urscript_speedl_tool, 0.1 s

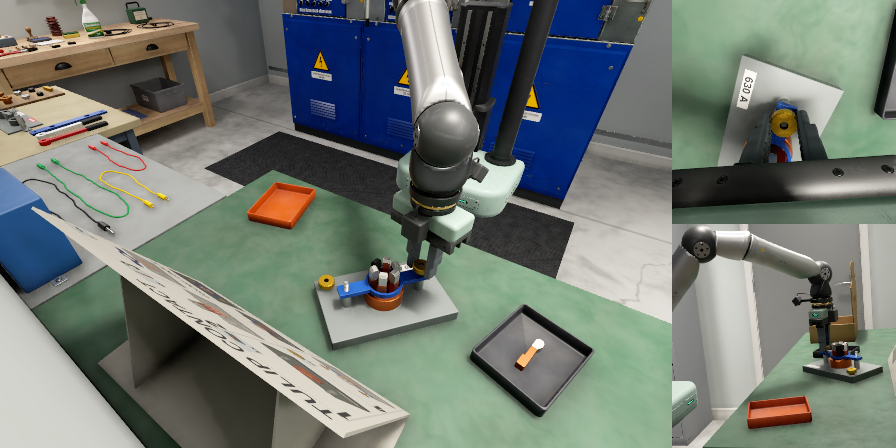R 130 409 411, 0 100 0, 64 0 -77, 25. Camera 486, -1 62 79, 100 2 0

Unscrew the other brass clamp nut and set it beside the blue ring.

speedl(in_tool([0.000, 0.001, 0.000, 0.01, -0.01, -2.24]), a=5)
rq_move(254)
